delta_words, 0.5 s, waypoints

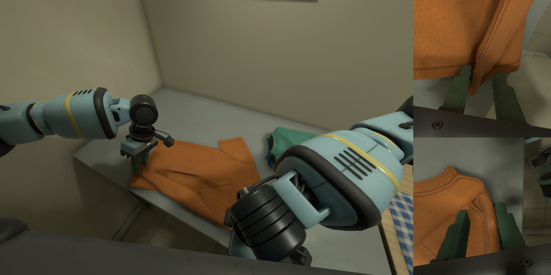R 84 419 61, 3 99 11, -34 11 -94, 32. L -230 422 237, -28 90 -33, -31 -41 -86, 28. Base. Head 6 49. Camera 1255, 0 75 66, 100 0 0

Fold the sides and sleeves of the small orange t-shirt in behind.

R right 3 up 35 away 11 tipaway 1 open 3 L right 5 up 33 away 13 tipaway 7 tipright 2 open 6 B500500500
